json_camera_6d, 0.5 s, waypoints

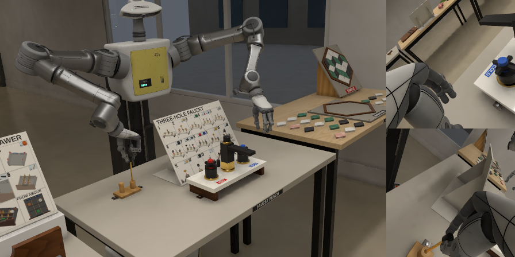R -254 120 1571, 6 95 30, 67 -26 70, 2, tips 16 38 134, 17 65 135, 7 47 75, -11 43 66. L 309 -1 1758, 5 95 30, -46 -24 85, 46, tips 14 -20 134, 26 -82 136, 7 -82 135, -11 -44 71. Base. Camera 717, -6 -95 -30
{"right": {"position": [-0.254, 0.120, 1.571], "rotation": [-0.743, -0.163, 0.649, 0.667, -0.262, 0.698], "gripper": 0.002, "thumb": [0.016, 0.038, 0.134], "index": [0.017, 0.065, 0.135], "middle": [0.007, 0.047, 0.075], "ring": [-0.011, 0.043, 0.066]}, "left": {"position": [0.309, -0.001, 1.758], "rotation": [-0.887, 0.182, -0.424, -0.458, -0.244, 0.854], "gripper": 0.046, "thumb": [0.014, -0.020, 0.134], "index": [0.026, -0.082, 0.136], "middle": [0.007, -0.082, 0.135], "ring": [-0.011, -0.044, 0.071]}, "base": [0.000, 0.000, 0.000]}

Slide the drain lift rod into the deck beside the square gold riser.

{"right": {"position": [-0.229, 0.058, 1.557], "rotation": [-0.764, -0.159, 0.626, 0.644, -0.262, 0.719], "gripper": 0.000, "thumb": [0.017, 0.048, 0.131], "index": [0.018, 0.055, 0.132], "middle": [0.007, 0.048, 0.069], "ring": [-0.011, 0.045, 0.061]}, "left": {"position": [0.310, -0.001, 1.758], "rotation": [-0.887, 0.182, -0.424, -0.459, -0.245, 0.854], "gripper": 0.047, "thumb": [0.014, -0.019, 0.134], "index": [0.026, -0.082, 0.136], "middle": [0.006, -0.082, 0.135], "ring": [-0.011, -0.044, 0.071]}, "base": [0.000, 0.000, 0.000]}
